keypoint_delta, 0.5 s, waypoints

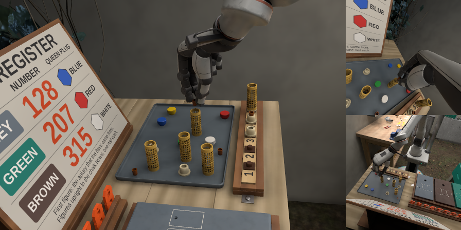R 23 386 755, -6 100 8, -49 -10 86, 1, tips 21 55 177, 34 80 179, 9 74 177, -14 58 87, -30 57 78. Camera 498, -5 50 87, 100 9 0

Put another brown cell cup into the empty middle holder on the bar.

R606513458499499500498500488t501504499i500496499m500500500r500500500l500500500
